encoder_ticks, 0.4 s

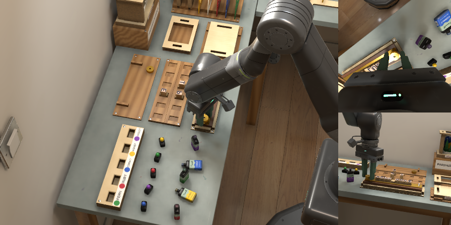R joints 1 46 95 0 39 -162, 520 -78 39, 0 0 -100, 33 94 0, 31. Torso joints 464. Camera 250 849 1432, 22 -53 -82, -93 -36 -2
2065,2570,3132,2045,2491,207,31,464

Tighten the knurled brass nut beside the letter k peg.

2065,2570,3132,2046,2493,205,0,464
